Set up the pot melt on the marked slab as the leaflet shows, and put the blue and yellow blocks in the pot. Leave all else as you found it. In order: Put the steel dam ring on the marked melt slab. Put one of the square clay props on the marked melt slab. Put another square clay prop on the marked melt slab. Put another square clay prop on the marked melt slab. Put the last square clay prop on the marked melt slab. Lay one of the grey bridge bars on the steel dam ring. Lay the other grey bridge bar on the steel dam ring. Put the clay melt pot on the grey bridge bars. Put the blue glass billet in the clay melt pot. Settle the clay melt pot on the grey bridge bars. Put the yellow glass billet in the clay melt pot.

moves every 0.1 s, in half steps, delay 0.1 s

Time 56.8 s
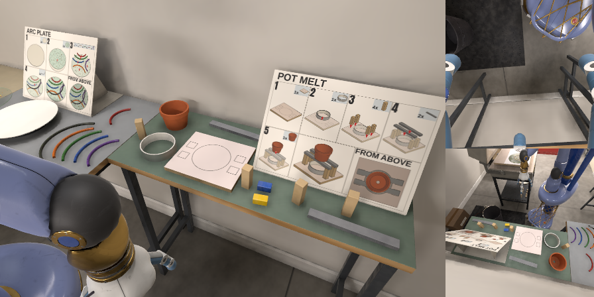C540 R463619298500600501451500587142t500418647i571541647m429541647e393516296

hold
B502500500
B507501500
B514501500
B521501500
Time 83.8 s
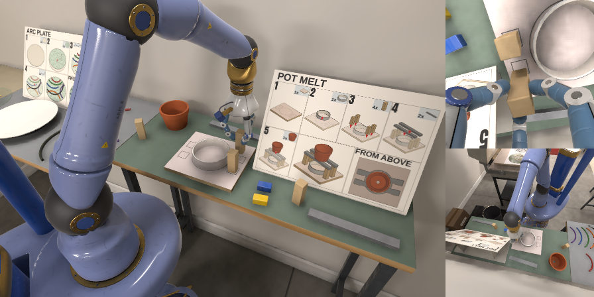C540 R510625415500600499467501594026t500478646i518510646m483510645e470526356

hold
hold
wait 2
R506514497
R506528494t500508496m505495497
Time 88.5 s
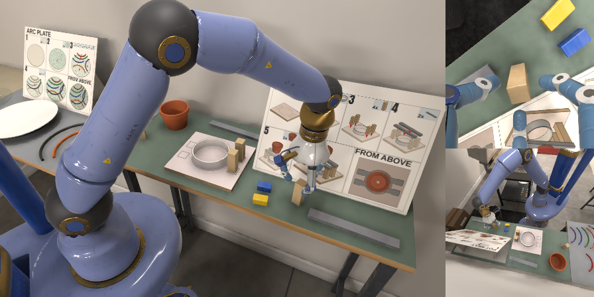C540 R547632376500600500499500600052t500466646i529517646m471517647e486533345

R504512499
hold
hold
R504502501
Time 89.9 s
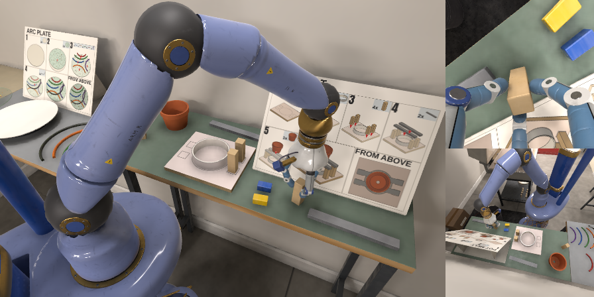C540 R547635375500600500500500600028t500475647i518510647m483510647e487534345

Rt500512496i489494494m510495494
Rt500509497m510494495
R504494499
R504482499
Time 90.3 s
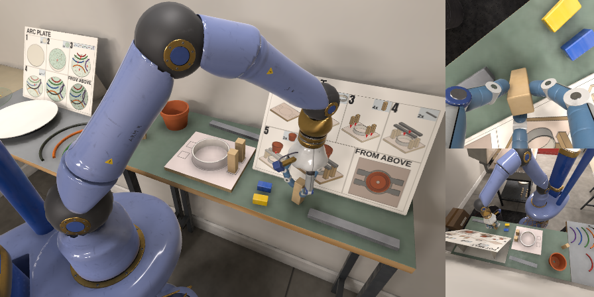C540 R547635375500600500500500600025t500477646i517511646m484509646e487534345

R501464501
R497444503500498500500
R477432506499496501500
R452432511500494503500
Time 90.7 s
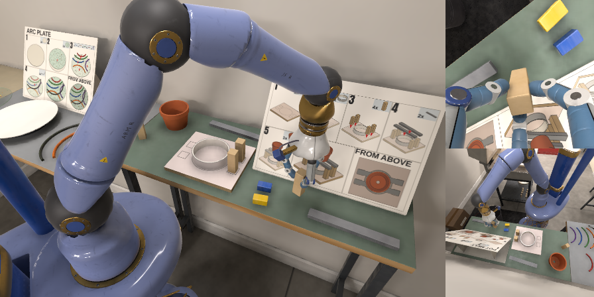C540 R546625376501600500498500600025t500477646i517511646m484509646e483531344

R429448520500492503500
R415468523499492501500
R407484526500492500500
R402494527501490501500t500509497i491493496m510496496
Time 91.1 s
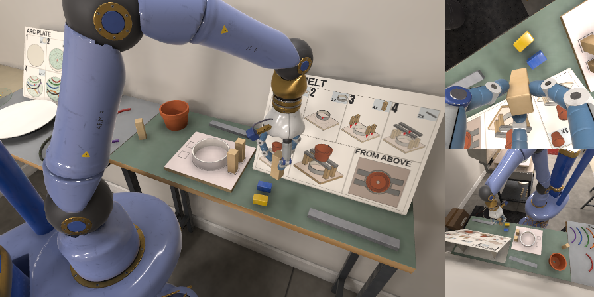C540 R529614380501600500493500600025t500477646i517511646m484509646e469523343

R404500528500490503500
R407504534499490504500
R410504543500488503500
R412504548500488503500
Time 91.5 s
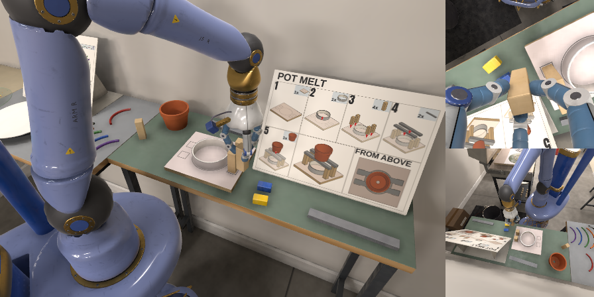C540 R507614388501600500485500599025t500478646i517511646m485510646e455518341

R414502552500488503500
R418502560501488501500
R421504562501490501500
R425504567500490503500
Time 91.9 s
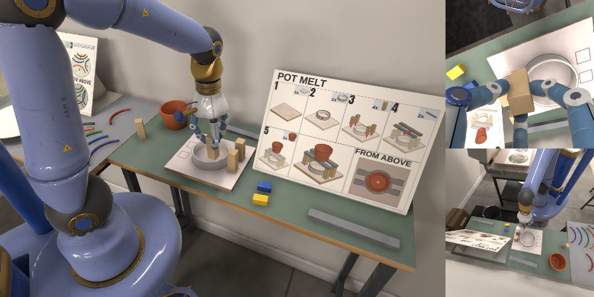C540 R488614400501600500476500597025t500478646i517511646m485510646e446516341

R428508569500490503500
R429516571501492501500
R435530562501492501500
R449544551503492503500
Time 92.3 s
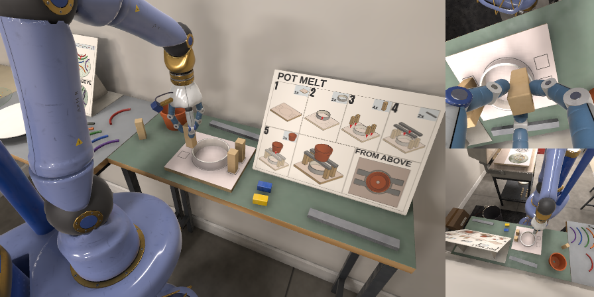C540 R471616415501600499470501595025t500478646i517511646m485510646e447517345

R466552534503494503500
R484548516i489494495m508494496
R499532504
hold
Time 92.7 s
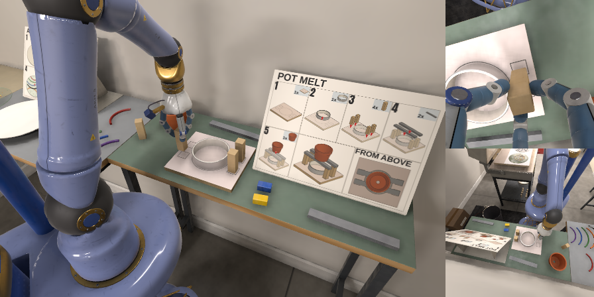C540 R464626422500600500467500594025t500478646i517511646m485510646e452519353

hold
hold
Ri491493495m509496495
hold
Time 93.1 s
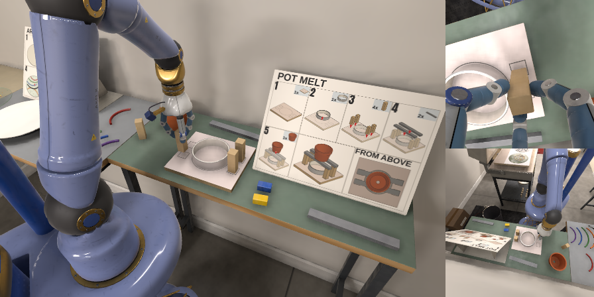C540 R464627422500600500467500594024t500478646i517511646m484509646e453520354

R506502497
hold
hold
hold
R501512493
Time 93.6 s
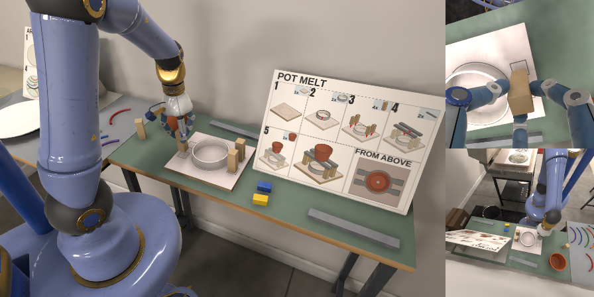C540 R464627422500600500467500594025t500478646i517511646m485510646e453520353

R499524490
R501524493
R503518497
R503510497
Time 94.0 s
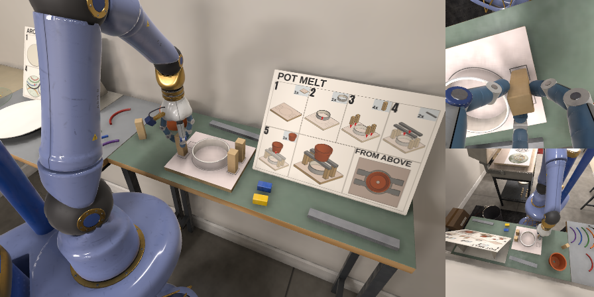C540 R464631421500600500467500594025t500478646i517511646m485510646e454520354

hold
R504502499
hold
R504504499t500507497i493495496m506497497
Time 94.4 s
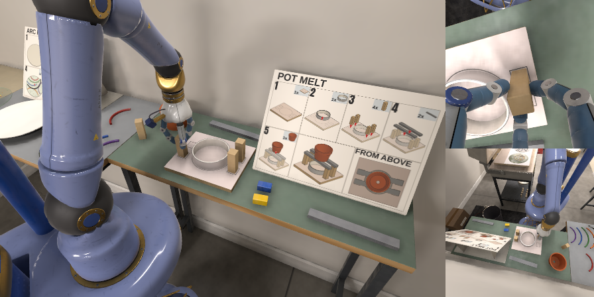C540 R464632421500600500467500594024t500478646i517511646m485510646e454520355

Rt500502499i497498499m502499499
Rt500499500i501500500m499500500
Rt500498500i501500500m499500500
R504504499t500498500i502501500m499501500
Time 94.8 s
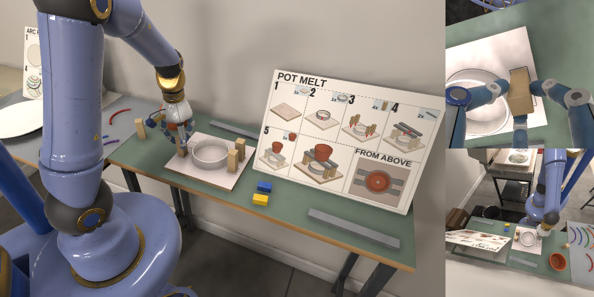C540 R464632421500600500467500594027t500477647i517512646m483510646e454520355

Rt500498500i502501500m498501500
R504502499t500495500i506503500m494504500
R503490497t500490500i510505500m489506500
R501474499t500492500
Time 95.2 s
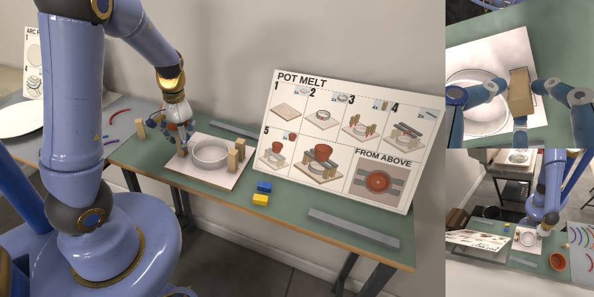C540 R464632421500600500467500594035t500473647i521514646m480513646e455521355

R501454501m493503501
R494444506
R470448524500498500500i502500500
R446458542499494501500
